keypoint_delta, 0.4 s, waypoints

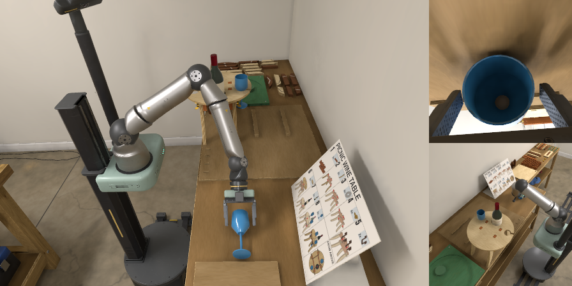R 28 892 639, -3 68 -74, 100 0 -4, 92. Base. Camera 929, -5 62 78, 100 8 0

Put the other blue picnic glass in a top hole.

R500504494501501501501501501 B500500500
